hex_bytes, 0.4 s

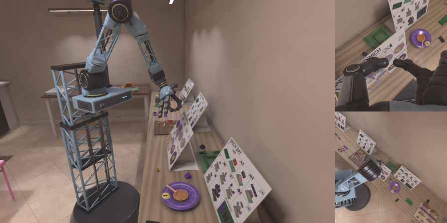R 51 439 1216, 45 80 -40, -66 -1 -75, 10, tips 0 -18 158, 30 124 157, 0 15 160, -30 124 157. Base. Camera 792, -1 34 94, 100 2 0

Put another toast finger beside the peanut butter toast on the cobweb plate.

55D47063088D81878CEF5800800800800800800800800800800800800800800800
